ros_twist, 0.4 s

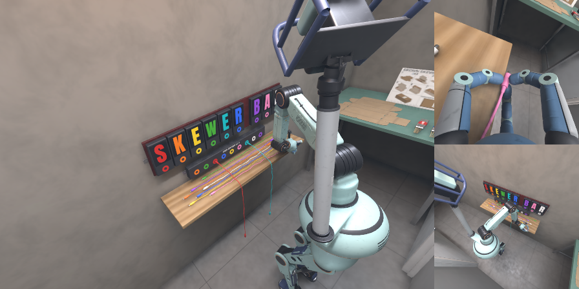R 370 -385 803, 3 -87 -48, -99 5 -16, 11, tips 0 -15 133, 11 7 134, -11 6 134. Base. Camera -244 711 1661, 68 -47 -56, -62 -78 -10

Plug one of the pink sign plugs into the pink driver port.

twist: {linear: {x: -0.003, y: -0.001, z: 0.028}, angular: {x: 0.00, y: 0.00, z: 0.00}}
gripper: {position: 0.000}
thumb: {thumb_x: 0.000, thumb_y: 0.001, thumb_z: -0.006}
index: {index_x: -0.005, index_y: -0.004, index_z: -0.008}
middle: {middle_x: 0.005, middle_y: -0.004, middle_z: -0.008}
cmd_vel: {linear: {x: 0.000, y: 0.000}, angular: {z: 0.000}}
